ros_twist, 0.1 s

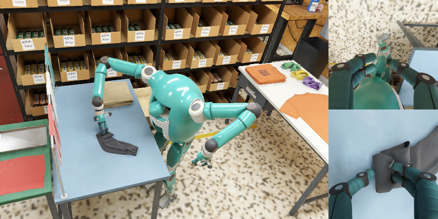R 406 -263 824, 3 30 -95, 13 95 30, 32, tips 0 -25 145, 12 24 147, -12 24 146. L 162 415 961, -11 -23 -97, 91 -41 0, 27, tips 0 23 146, 12 -21 147, -12 -21 147. Base. Camera 1125 980 2279, -55 -52 -65, -74 66 10

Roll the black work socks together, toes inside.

right_twist: {linear: {x: 0.004, y: 0.000, z: -0.008}, angular: {x: 0.00, y: 0.00, z: 0.00}}
right_gripper: {position: 0.033}
right_thumb: {thumb_x: 0.000, thumb_y: -0.009, thumb_z: 0.006}
right_index: {index_x: 0.000, index_y: 0.000, index_z: 0.000}
right_middle: {middle_x: 0.000, middle_y: 0.000, middle_z: 0.000}
left_twist: {linear: {x: 0.000, y: 0.000, z: 0.000}, angular: {x: 0.00, y: 0.00, z: 0.00}}
left_gripper: {position: 0.027}
left_thumb: {thumb_x: 0.000, thumb_y: 0.000, thumb_z: 0.000}
left_index: {index_x: 0.000, index_y: 0.000, index_z: 0.000}
left_middle: {middle_x: 0.000, middle_y: 0.000, middle_z: 0.000}
cmd_vel: {linear: {x: 0.000, y: 0.000}, angular: {z: 0.00}}
